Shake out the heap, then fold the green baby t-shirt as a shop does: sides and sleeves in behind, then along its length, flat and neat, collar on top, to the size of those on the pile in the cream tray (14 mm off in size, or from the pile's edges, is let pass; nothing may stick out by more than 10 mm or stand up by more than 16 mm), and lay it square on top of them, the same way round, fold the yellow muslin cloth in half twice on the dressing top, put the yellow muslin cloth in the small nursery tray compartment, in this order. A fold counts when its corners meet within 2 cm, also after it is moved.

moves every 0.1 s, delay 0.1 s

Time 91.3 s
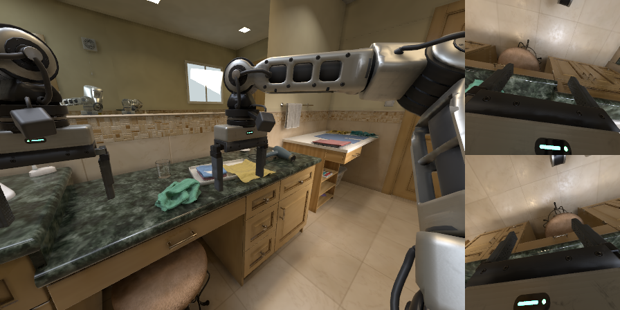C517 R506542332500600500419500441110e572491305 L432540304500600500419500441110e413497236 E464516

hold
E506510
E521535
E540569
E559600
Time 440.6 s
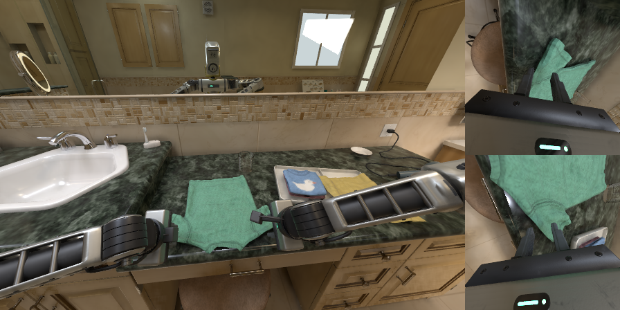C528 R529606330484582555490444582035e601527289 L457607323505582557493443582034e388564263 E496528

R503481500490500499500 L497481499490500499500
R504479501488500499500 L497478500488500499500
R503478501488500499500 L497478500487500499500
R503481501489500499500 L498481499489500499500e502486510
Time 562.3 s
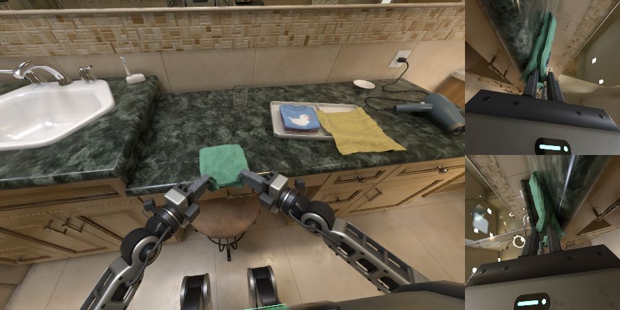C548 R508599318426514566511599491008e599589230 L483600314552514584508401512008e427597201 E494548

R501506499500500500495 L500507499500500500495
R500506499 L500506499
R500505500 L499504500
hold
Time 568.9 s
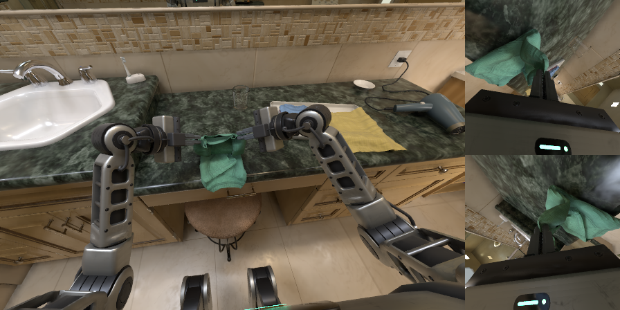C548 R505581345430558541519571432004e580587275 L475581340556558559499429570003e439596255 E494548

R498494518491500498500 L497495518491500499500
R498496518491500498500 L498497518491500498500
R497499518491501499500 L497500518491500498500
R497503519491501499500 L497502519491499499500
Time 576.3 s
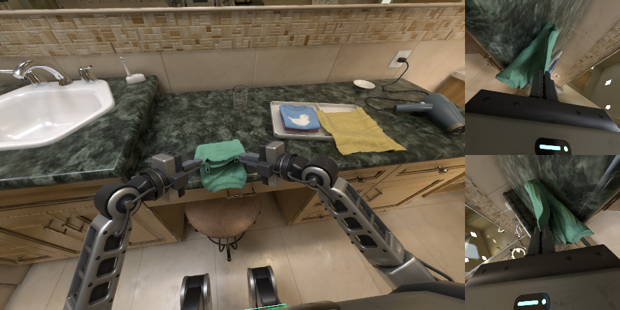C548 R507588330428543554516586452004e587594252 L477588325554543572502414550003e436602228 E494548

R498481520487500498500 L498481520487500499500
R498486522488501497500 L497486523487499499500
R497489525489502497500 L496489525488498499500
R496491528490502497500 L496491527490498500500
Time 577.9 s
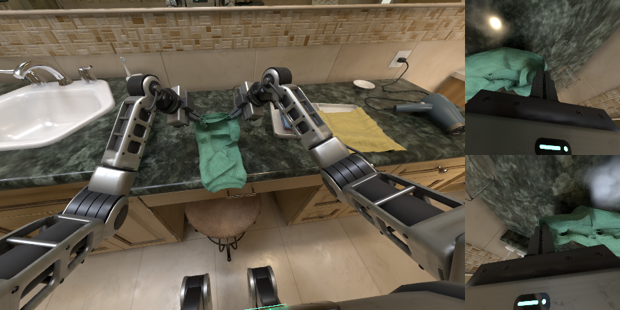C548 R500588377450577539519554418004e561570297 L470588373537577552495446584003e434575281 E494548

R498521518503503497500 L496521519502497504500e499494504
R498521515503503497500 L496521516502497503500e499495504
R499519512502503497500 L498519513502497503500e498495503
R499516509502503498500 L498516510502498503500e499497502
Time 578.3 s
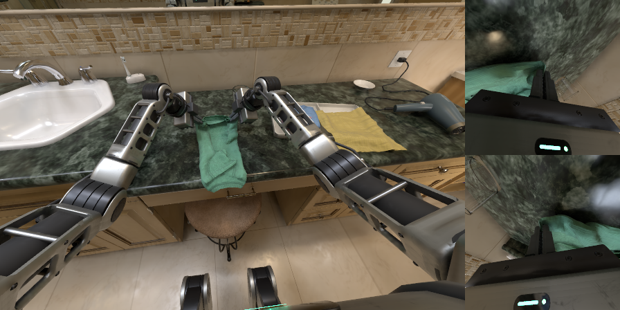C548 R499597385455578544518556419004e557569298 L469597380531578555494444583003e433573283 E494548

R500514507502502498500 L498513508501498503500
R500511505502502498500 L499510506501498502500
R499507503 L499508504e499498501
R500505501 L499506502500499501500
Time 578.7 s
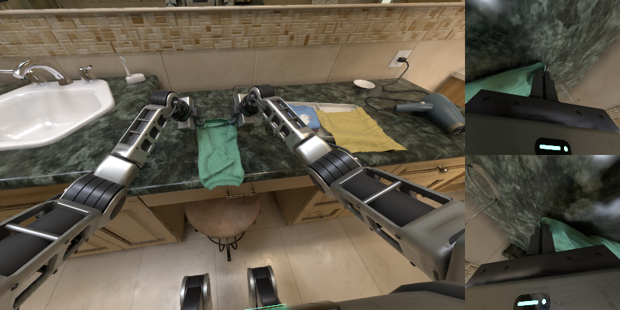C548 R499602388459578548517558420004e555570298 L468602384527577557493442581003e434572284 E494548

hold
hold
hold
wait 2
R500499502500500500510 L500499501501500500510
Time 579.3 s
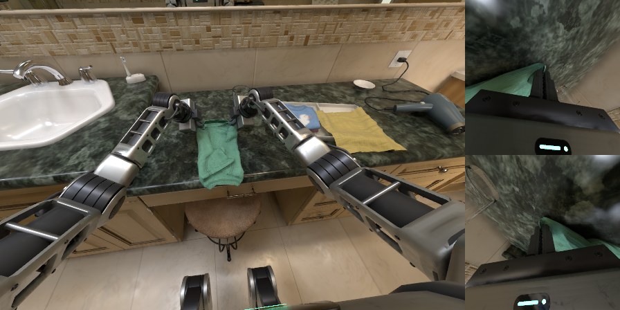C548 R499603388459578548517558420004e555570298 L468603384526578557493442581003e433572284 E494548

R499499503501500500515 L500499502501500500515
R499498503 L500498503501500500500
R499499503501500500505 L500499504501500500506
R499497505502500500500 L499498505502500500500
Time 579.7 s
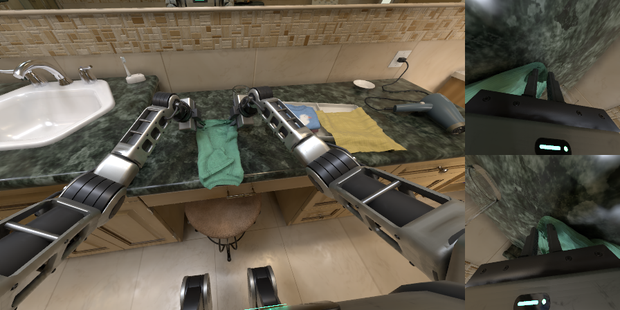C548 R499602389459577549517559421024e554569298 L468602385526577559493441580024e434571285 E494548

R499496506503500500500 L499497505502500501500
R499493507504500501500 L498494506504500501500
R500491507505500501500 L498490507506500501500
R501488507506500501500 L497488507506500501500
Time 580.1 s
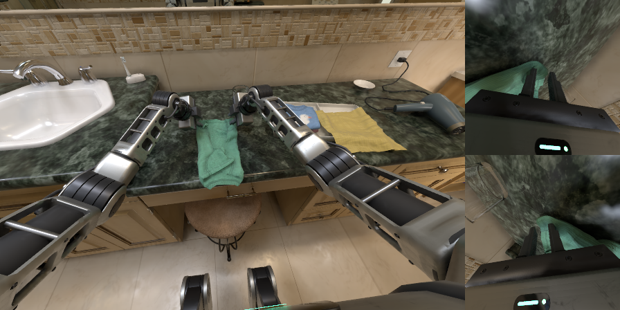C548 R499599392458574553516564425024e554569299 L467599388525573563494436577024e433571285 E494548

R501486505505500501494 L498486505505500501494
R502484498503500500500 L499483498503500500500
R503482490501500500486 L500482489501500500492
R504483484 L501482484
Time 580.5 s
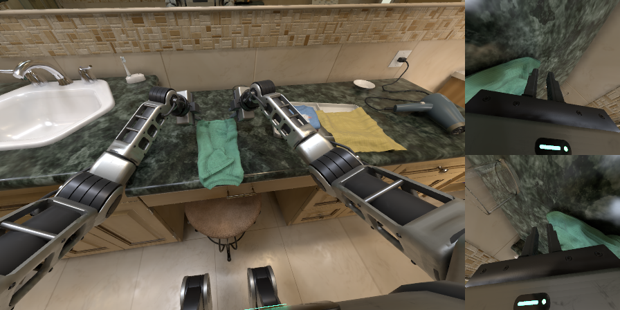C548 R500593391458571557516567428009e557570298 L466593387524571567494432574010e431572284 E494548

R504485484 L502485484
R501491489500500500500 L501492490
L500497496
R500500500
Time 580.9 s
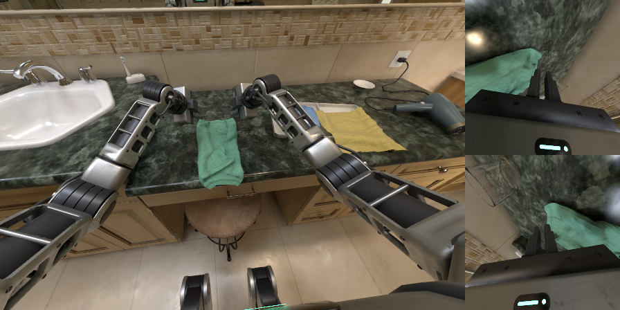C548 R501588386458571557516567428009e560571297 L467588382524571567495432574010e429573282 E494548

hold
R500501501500500499503 L500501501500501500503
R499504502501497496503 L501505500500503504500
R497508503502494492494 L503509500499506509493
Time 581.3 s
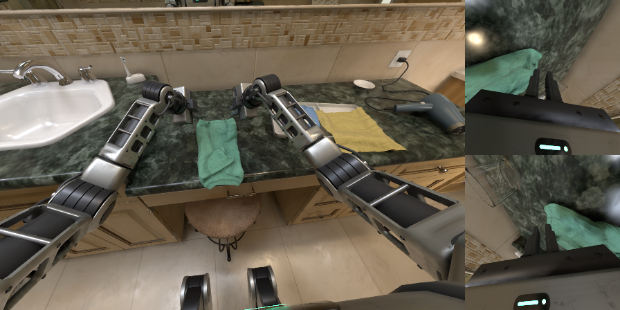C548 R501589387459572556519567428012e560571297 L467589382524571566497432574013e429573282 E494548

R497512504503491489500 L504512499499508512500
R497514504503490488495 L504513499499509512495
R498514504502492489500 L503515498499508511500
R498514503501494492500 L503514499499506508500e498496502
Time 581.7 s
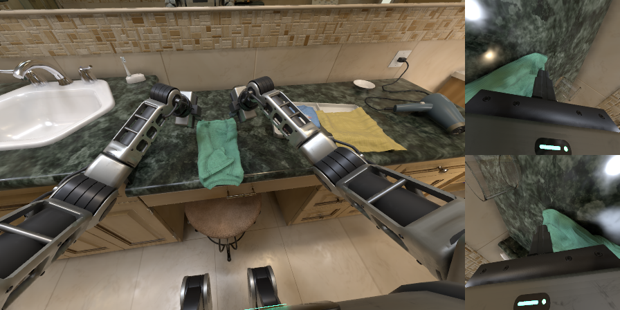C548 R499595388464576554538565435000e558568299 L469595382519576562518435574000e430571284 E494548

R499514501501497496500 L502513499500504504500e495497501
R500513500 L500512498e495501498
R500513500 L500513497e497503497
R500512500 L501512498
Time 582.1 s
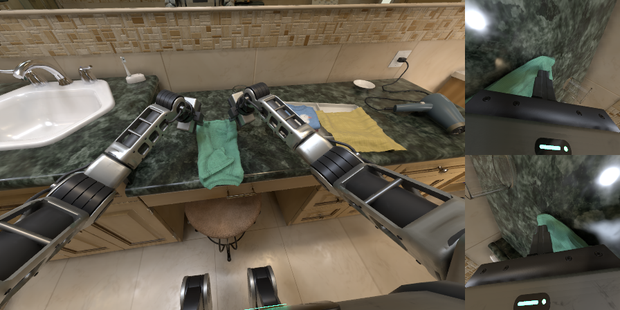C548 R499600389465577554542564436000e556569299 L469600381519577562523436573000e428571283 E494548

R500510500 L500509499
R500507500 L500507499
R498503500 L501504499
R497501500 L502502500
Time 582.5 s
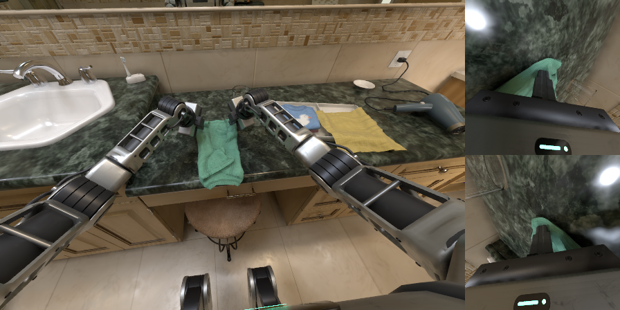C548 R499604389465577554542564436000e556569298 L469604381519577562523436573000e428572282 E494548

R495501500 L504500500
R493500501 L504500501
R492500501 L504500501
R492500501 L504500501
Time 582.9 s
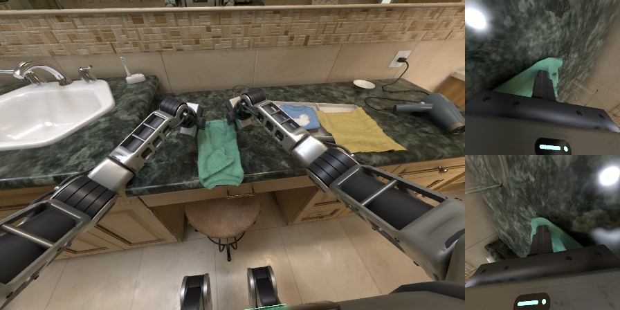C548 R496604389465577554542564436000e554569299 L471604381519577562523436573000e429572283 E494548

R492500500 L505500500
R493500500 L504500500
R493500500 L504500501
R493500501 L504500501
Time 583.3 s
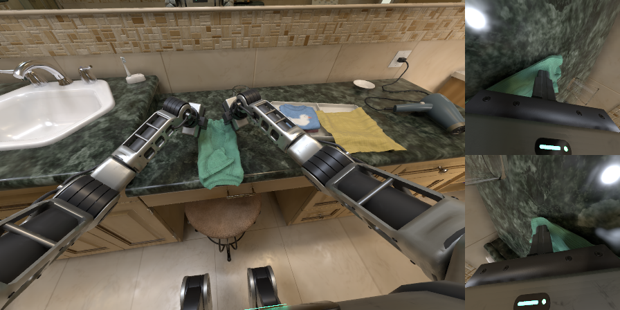C548 R493604389465577554542564436000e551568299 L472604381519577562523436573000e430572283 E494548

R494500501 L504500501
R495500500 L503500500
hold
R499500500 L501500500
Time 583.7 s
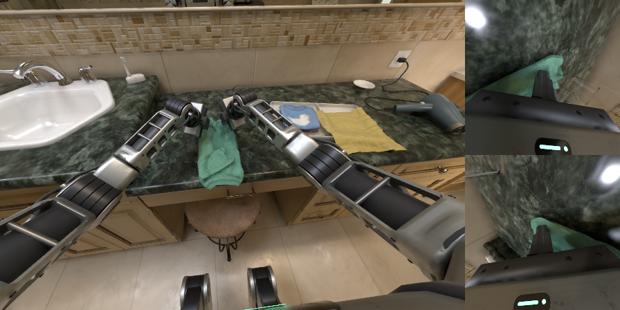C548 R491604389465577554542564436000e550567299 L474604381519576562523436573000e431572284 E494548

hold
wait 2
R500501500 L500501500
R500502500 L500502500
R500503500 L500503500
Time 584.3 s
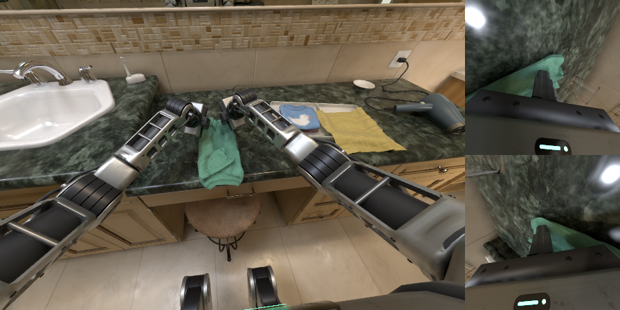C548 R491604389465577554542564436000e549567299 L474604381519576562523436573000e431572284 E494548

R501503500 L500503500
R502502500 L499502500
R505502501 L498502500
R508502503 L496502500
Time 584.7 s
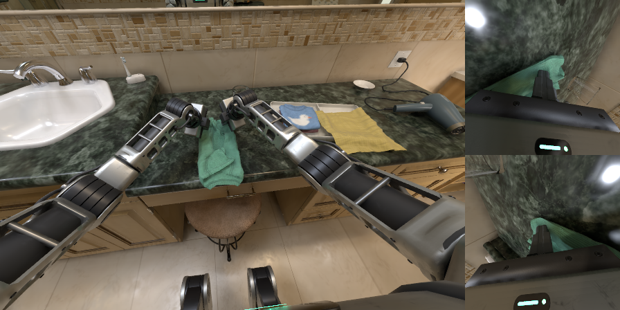C548 R492604390465576554542565436000e550568299 L474604381519576562523435573000e431572284 E494548

R510502503 L494501500
R511502504 L494501500
R511502503 L494502500
R510501503 L496502500
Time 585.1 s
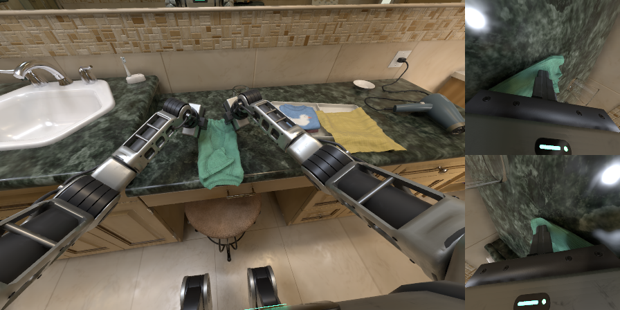C548 R496604391465576554542565436000e552568300 L471604381519576562523435573000e430572283 E494548

R507502502 L497501500
hold
R501501501 L498500500
R502496500 L498496499
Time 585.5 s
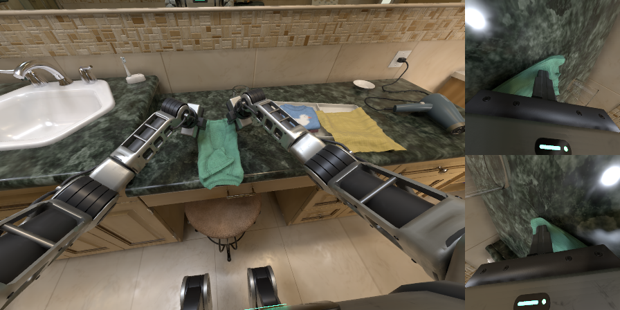C548 R497604391465576554542565436000e553567300 L471604381519576562523435573000e429572283 E494548

R502490499 L498490498
R502485499 L499484498
R503483499 L499483498
R503488499500499499500 L499488499
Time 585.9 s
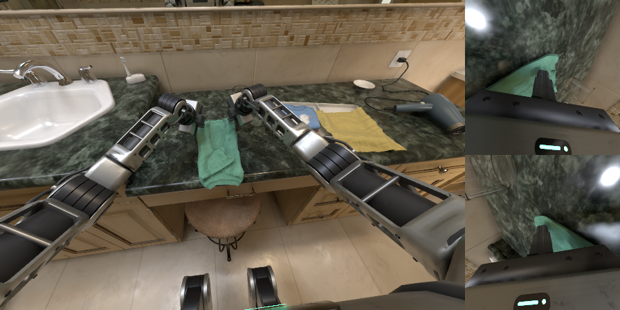C548 R498599391465577554542564436000e555567300 L470599380519577562523436573000e428571283 E494548

R501493499500498499500 L499493500500501501500
R500496500501497498500 L498495501500503502500
R501496500502496498500 L498496501501504503500
R502496499502495497500 L499497501501505504500
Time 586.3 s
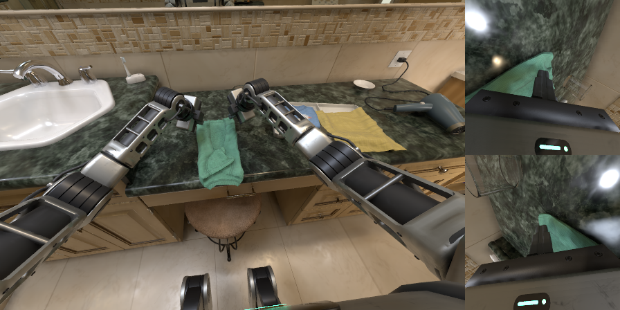C548 R499597391465577553547564439000e556566301 L469596380519577561527436572000e427570284 E494548

R502497499502493496510 L500497501501507505510
R501496500503492495507 L499497501501509506507
R501497500504491494500 L498497501502509507500
R500497499504490493500 L499497501502510507500
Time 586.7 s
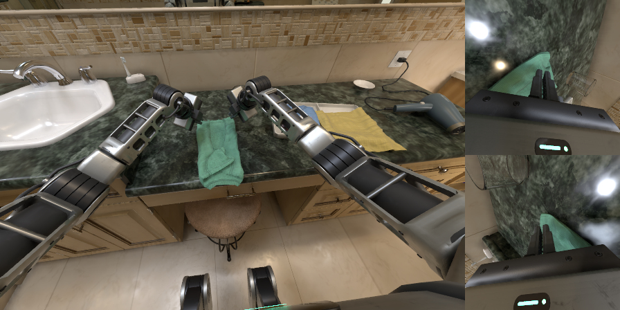C548 R500595390464577553558563448004e558565301 L469595381519577561540437567004e426568285 E494548

R501498499504489493505 L500497501502511507505
R501497500505488493500 L499497501503512508500
R501497500505487493500 L499497502503513509500
R501497499505486492500 L499498502503513509500
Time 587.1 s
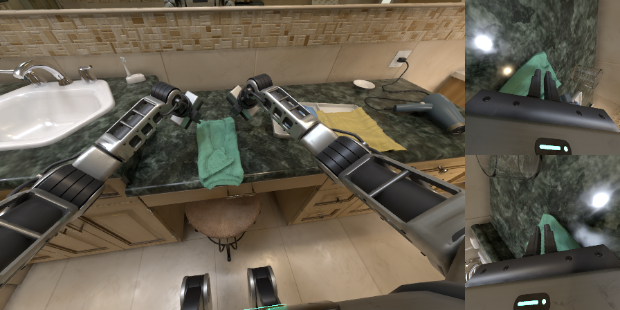C548 R500594390463577552572559464008e559563302 L468594381521577560559441555008e424566286 E494548

R501498499505486491503 L499498502503514509503
R500498500506486492500 L499498501503514510500
R501499500506486492503 L499498501503514510503
R501499500506485491500 L499499502503515510500
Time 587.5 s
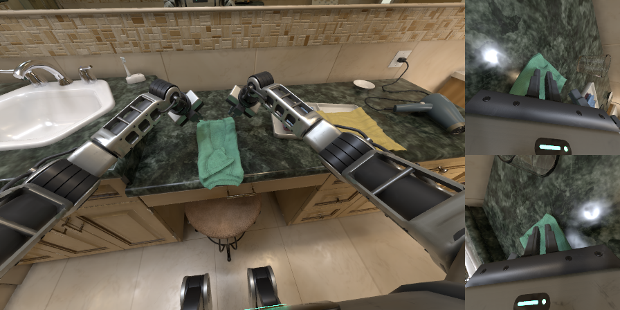C548 R500593390462578550585551485014e561561303 L468593382522578559577449539014e423563287 E494548

R501498500506485491500 L499498502503516510500
R500498499506485491500 L500498502504515510500
R501498499506484492504 L500498502504515510504
R500498499506484492500 L499499502504515510500
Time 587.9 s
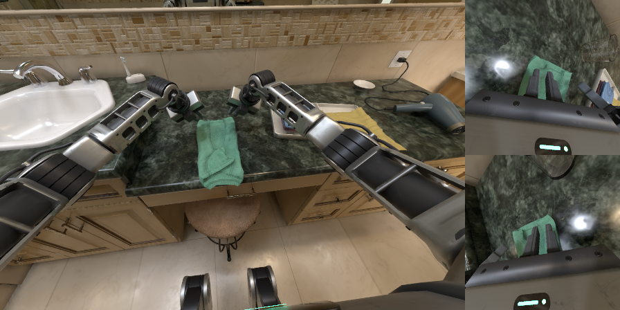C548 R500592389461578549591540510018e562559303 L468592383524578558590460517018e422560288 E494548

R501499500507485492500 L499499502504515510500
R500499500507485492500 L500499501503515510500
R500499500506486492505 L500498502503515509505
R500499499506486492500 L499499502504514509500
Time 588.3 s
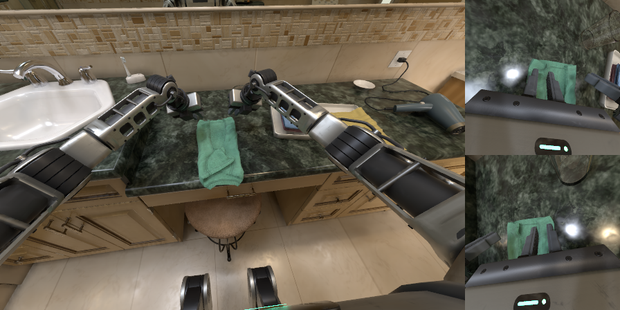C548 R500592389460578547591526533023e563558304 L468592384525579557596473494023e421558289 E494548

R501499499506486492500 L499499501504514509500
R501499500505487493500 L500498501504513508500
R500499500505488494503 L499499502503512507503
R500499500505489494500 L499500502503511507500
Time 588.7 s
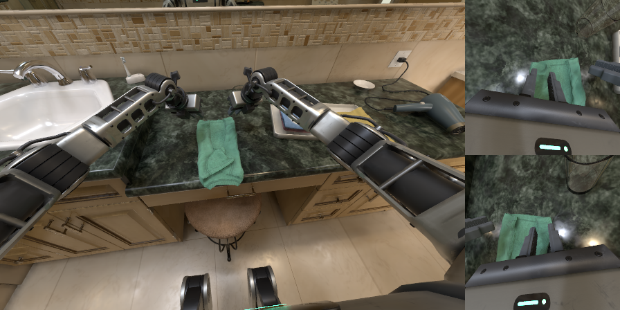C548 R501591389459579546584513552026e564556305 L467591384527579556596486474026e420556289 E494548

R501499500505489494500 L500499501503511507500
R501499500504490495500 L500499501503510506500
R500499499503492496500 L499499501502508505500
R500499500503493497500 L499499501502507505500
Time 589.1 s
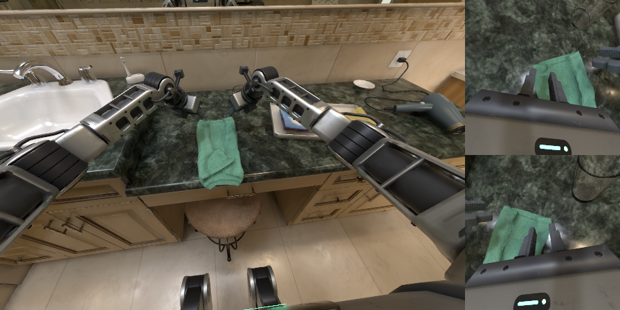C548 R501591389458579545576503564026e564555305 L467591385528579555592496460026e420555290 E494548

R500499500503494497503 L500499500502506504503
L500500500
hold
hold
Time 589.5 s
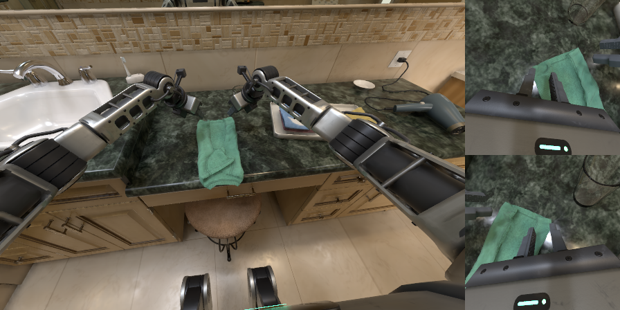C548 R501591389458579545573500568029e564555305 L467591385528579555589500455029e420554290 E494548

hold
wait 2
R496503501500504500500 L499500501
R492506503500509500503 L498500501500499500503
R488508505500512499500 L498500501500497500500
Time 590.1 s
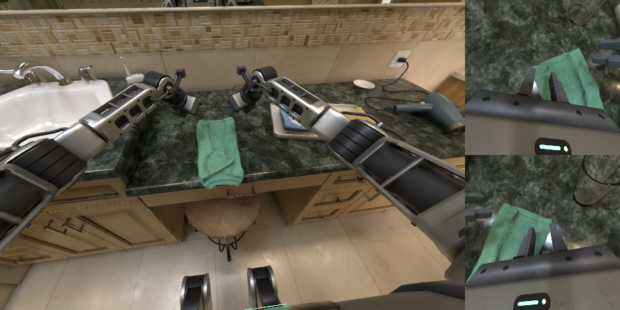C548 R499592390461579547577500564031e562555305 L467591385527579555590500456032e420554290 E494548

R487508506500514499503 L497500501500496500500
R487508506500515500500 L497500502500497500500
R488510505500514500500 L497500502500497500500
R490510505501511500500 L498500502500497500500
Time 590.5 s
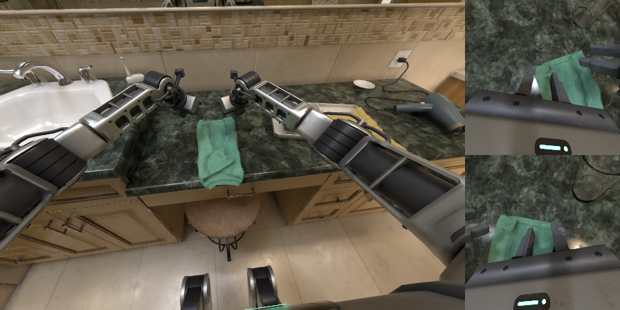C548 R494596392472579554589500546034e554555306 L465591386525579557592500460032e420554290 E494548

R493510504501508500500 L499500502500497500503
R496511502 L499501502500497500500
R498512501 L501503502
R500512501 L502505502500498500500
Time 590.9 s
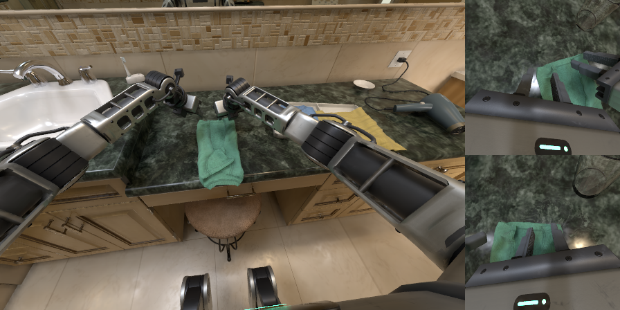C548 R492600393476579556592499540034e549556305 L465591387522579557593500464035e421554291 E494548

R500511500 L502505502
R499509500 L502504501500499500500
R499506501500500500497 L501503501500499500500
R501503501
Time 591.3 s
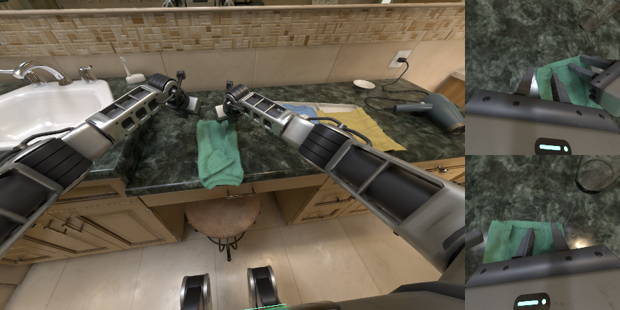C548 R492604394476579556592499540031e547557304 L466593387521579558594500466035e423555291 E494548

R502501501500500500490 L500501500
R503502501500500500490
R503501502500500500495
R505501502
